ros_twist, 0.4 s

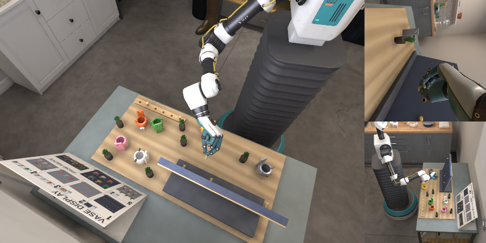R 532 -345 153, 72 -11 -68, 25 96 12, 0, tips 15 39 124, 24 56 126, 6 52 125, -10 42 57, -22 41 52. Base. Camera 856 -375 914, -49 -10 -86, -19 98 -1

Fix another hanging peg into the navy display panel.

twist: {linear: {x: 0.109, y: 0.199, z: 0.001}, angular: {x: -0.25, y: -0.62, z: 0.03}}
gripper: {position: 0.000}
thumb: {thumb_x: 0.000, thumb_y: 0.000, thumb_z: 0.000}
index: {index_x: 0.000, index_y: 0.000, index_z: 0.000}
middle: {middle_x: 0.000, middle_y: 0.000, middle_z: 0.000}
ring: {ring_x: 0.000, ring_y: 0.000, ring_z: 0.000}
little: {little_x: 0.000, little_y: 0.000, little_z: 0.000}
cmd_vel: {linear: {x: 0.000, y: 0.000}, angular: {z: 0.000}}
